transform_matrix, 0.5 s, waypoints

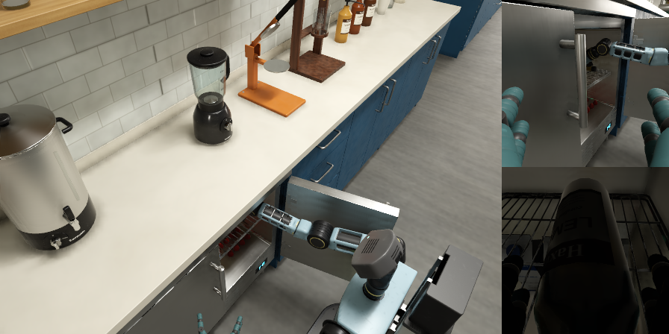R 819 -79 580, 86 9 -50, 9 -100 -2, 112, tips 19 -66 131, 19 67 131, -19 66 131, -19 -66 131. L 400 359 694, 59 -80 -7, -81 -59 -4, 112, tips 19 66 131, 19 -66 131, -19 -66 131, -19 66 131. Camera 3 690 1871, 46 -57 -69, -77 -63 0
right matrix: 0.497 0.089 0.863 0.819 0.024 -0.996 0.089 -0.079 0.867 -0.023 -0.497 0.580; gripper: 0.112; thumb: 0.019 -0.066 0.131; index: 0.019 0.067 0.131; middle: -0.019 0.066 0.131; ring: -0.019 -0.066 0.131
left matrix: 0.013 -0.805 0.593 0.400 -0.077 -0.592 -0.802 0.359 0.997 -0.035 -0.070 0.694; gripper: 0.112; thumb: 0.019 0.066 0.131; index: 0.019 -0.066 0.131; middle: -0.019 -0.066 0.131; ring: -0.019 0.066 0.131

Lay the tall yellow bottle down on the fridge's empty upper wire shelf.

right matrix: 0.358 0.097 0.929 0.633 0.033 -0.995 0.091 -0.089 0.933 -0.003 -0.359 0.607; index: 0.019 0.066 0.131; middle: -0.019 0.067 0.131; ring: -0.019 -0.067 0.131
left matrix: 0.012 -0.805 0.593 0.400 -0.079 -0.592 -0.802 0.359 0.997 -0.037 -0.071 0.694
